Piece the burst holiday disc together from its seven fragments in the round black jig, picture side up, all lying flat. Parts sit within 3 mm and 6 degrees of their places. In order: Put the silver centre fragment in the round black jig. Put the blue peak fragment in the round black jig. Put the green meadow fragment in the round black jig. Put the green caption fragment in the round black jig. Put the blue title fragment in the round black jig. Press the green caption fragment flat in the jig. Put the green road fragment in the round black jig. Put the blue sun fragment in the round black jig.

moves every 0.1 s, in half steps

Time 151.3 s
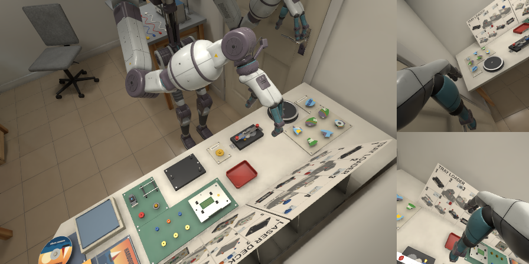C552 R539639369500600500554500416119t521486652i530630654m506630655e427637422 L597646513500600500446500584119t521513652i530370654m506370654e547679593

hold
B500499499
B501496497
B503491494
B505486491
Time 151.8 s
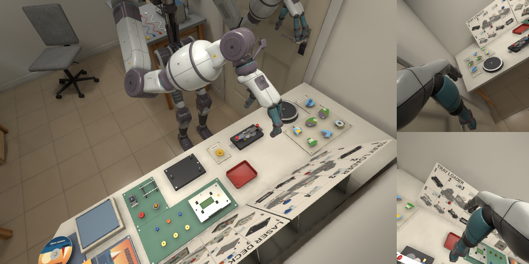C552 R537639368500600500553500415119t521486652i530630654m506630655e425637421 L596646511500600499447500585119t521513652i530370654m506370654e546679591

B506482488
B507478485
B508474482
B510470480
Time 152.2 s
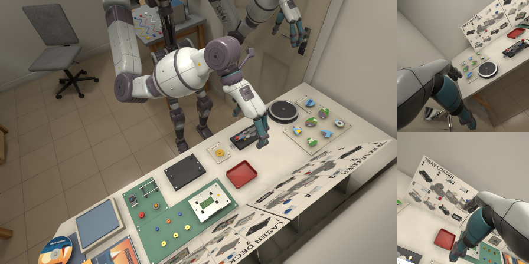C552 R524639358500600500550500413119t521486652i530630654m506630655e414637415 L588646498500600500450500587119t521513652i530370654m506370654e542679581

B510467478
B511465476
B512463474
B513461473
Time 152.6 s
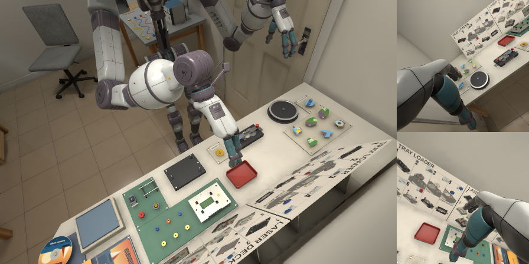C552 R501639342500600500544500410119t521486652i530630654m506630655e396637407 L575646478500600500456500590119t521513652i530370654m506370654e535679564

B513459473
B512458472
B512458472
B512459472
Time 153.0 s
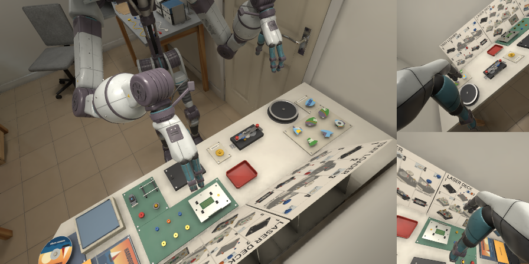C552 R477639328500600500538500407119t521486652i530630654m506630655e373637398 L560646458500600500462500593119t521513652i530370654m506370654e524679544

B513460473
B512461474
B512463475
B511465476
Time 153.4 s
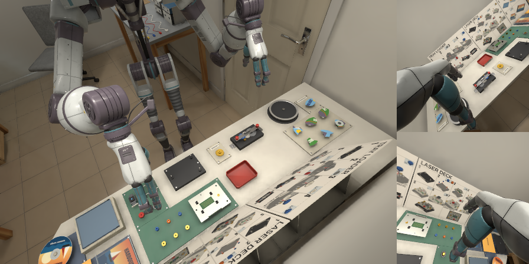C552 R446639312500600500530500405119t521486652i530630654m506630655e351637392 L539646435500600500470500595119t521513652i530370654m506370654e513679526

B510468478
B509472481
B508476484
B507480486
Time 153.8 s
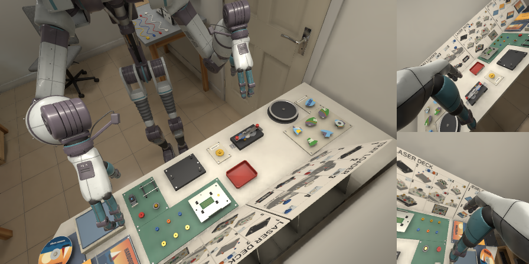C552 R424639303500600500525500403119t521486652i530630654m506630655e335637389 L524646421500600500475500597119t521513652i530370654m506370654e503679513

B505483489
B504488491
B502492495
hold
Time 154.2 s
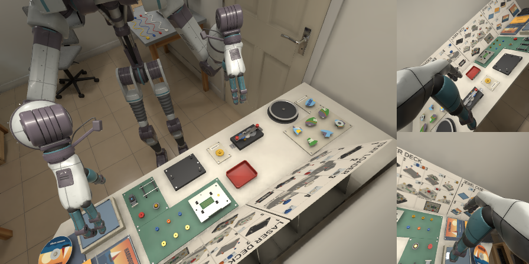C552 R414639300500600500522500402119t521486652i530630654m506630655e327637387 L517646415500600500478500598119t521513652i530370654m506370654e499679508

hold
hold
hold
hold
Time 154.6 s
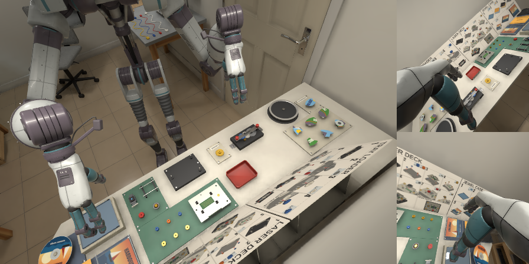C552 R415639300500600500522500402119t521486652i530630654m506630655e327637387 L518646415500600500478500598119t521513652i530370654m506370654e499679508

hold
hold
hold
hold
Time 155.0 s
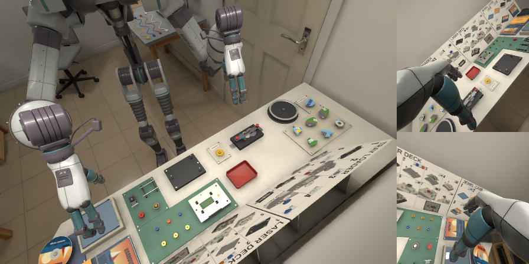C552 R414639300500600500522500402119t521486652i530630654m506630655e327637387 L518646415500600500478500598119t521513652i530370654m506370654e498679508

hold
Li498500500m500510500
Li496500500m500537493
Li493500499m501565468
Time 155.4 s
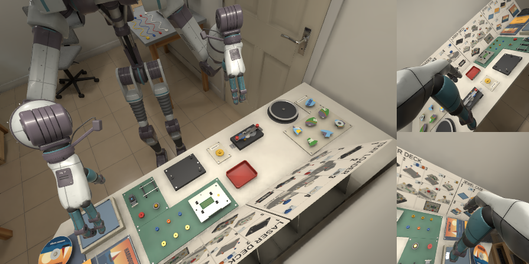C552 R414639300500600500522500402119t521486652i530630654m506630655e327637387 L518646415500600500478500598119t521514652i529370654m506376654e498679508

Li494500499m502561450
Lm503536448
hold
hold
